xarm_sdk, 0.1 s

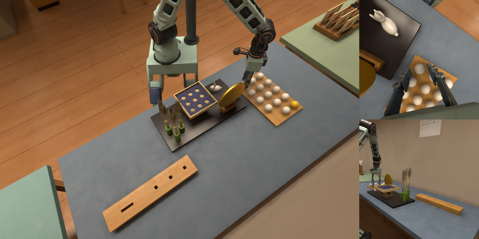R 199 406 58, 0 0 -100, -98 18 0, 52. Base. Camera 792 139 772, -47 -8 -88, -2 100 -8
arm.set_servo_cartesian([199.0, 405.8, 58.0, 179.8, -0.1, -100.7])
arm.set_gripper_position(320)
base.move(0.0, 0.0, 0.0)

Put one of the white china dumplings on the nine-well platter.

arm.set_servo_cartesian([198.7, 406.1, 46.7, 179.8, 0.0, -100.6])
base.move(-0.1, 0.2, 0.0)
